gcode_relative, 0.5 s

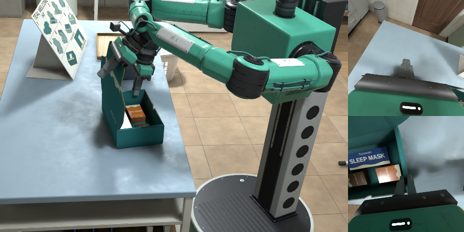R 542 -161 73, 20 -2 -98, -16 -99 -1, 9. L 726 -17 249, 68 -12 -72, -16 -99 1, 0. Camera 1211 1299 993, -42 -73 -54, -89 45 8

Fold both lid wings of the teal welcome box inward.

T1 G91 G1 X0.3 Y-0.3 Z-0.3 A0.1 B0.1 C0.0 S6.3
T2 G91 G1 X-32.5 Y5.5 Z74.3 A2.0 B13.9 C0.2 S0.2
